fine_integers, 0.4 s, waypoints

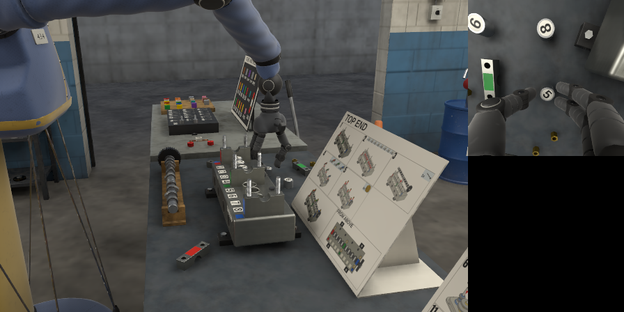R 822 -29 45, 0 0 -100, -96 -27 0, 35, tips 0 -29 176, 15 28 178, -15 28 178. Base. Camera 561 -1335 513, 10 94 -31, 99 -11 -2
82177,-2867,4531,-25063,18923,-33,3459,0,-2925,17639,1517,2793,17783,-1517,2775,17818,0,0,0

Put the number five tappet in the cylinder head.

82132,-2910,3261,-25060,18912,-45,3448,0,-2934,17636,1517,2755,17775,-1517,2771,17812,4,1,-1
